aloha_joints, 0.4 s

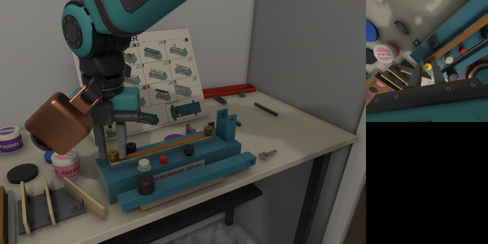R joints -35 0 119 0 61 -131, 513 317 86, 1 0 -100, -23 -97 0, 25. Camera 33 313 379, 86 -24 -45, -27 -96 0
[-0.612, 0.001, 2.071, -0.004, 1.061, -2.292, 0.23]

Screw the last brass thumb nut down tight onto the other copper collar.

[-0.611, 0.003, 2.069, 0.001, 1.065, -2.771, 0.00]
